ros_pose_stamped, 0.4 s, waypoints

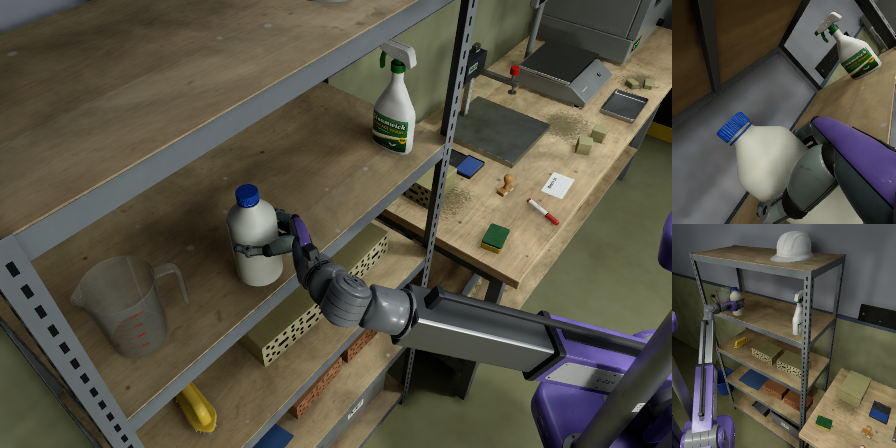R 223 821 603, 34 94 -8, 94 -34 0, 77, tips 15 1 123, 20 96 121, 3 90 123, -13 92 120, -28 91 103. Camera -466 726 1300, 70 -6 -71, -8 -100 -1
pose: {position: {x: 0.2229, y: 0.8213, z: 0.6026}, orientation: {x: -0.603, y: -0.422, z: -0.554, w: 0.389}}
gripper: {position: 0.0771}
thumb: {thumb_x: 0.0151, thumb_y: 0.0009, thumb_z: 0.1229}
index: {index_x: 0.0202, index_y: 0.0956, index_z: 0.1214}
middle: {middle_x: 0.0032, middle_y: 0.0903, middle_z: 0.1231}
ring: {ring_x: -0.0130, ring_y: 0.0921, ring_z: 0.1198}
little: {little_x: -0.0278, little_y: 0.0914, little_z: 0.1034}

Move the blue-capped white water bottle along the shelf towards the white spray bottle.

pose: {position: {x: 0.3073, y: 0.7605, z: 0.6033}, orientation: {x: -0.604, y: -0.422, z: -0.554, w: 0.389}}
gripper: {position: 0.0621}
thumb: {thumb_x: 0.0192, thumb_y: 0.0467, thumb_z: 0.1127}
index: {index_x: 0.0203, index_y: 0.0774, index_z: 0.1240}
middle: {middle_x: 0.0038, middle_y: 0.0792, middle_z: 0.1221}
ring: {ring_x: -0.0121, ring_y: 0.0862, ring_z: 0.1198}
little: {little_x: -0.0278, little_y: 0.0899, little_z: 0.1042}
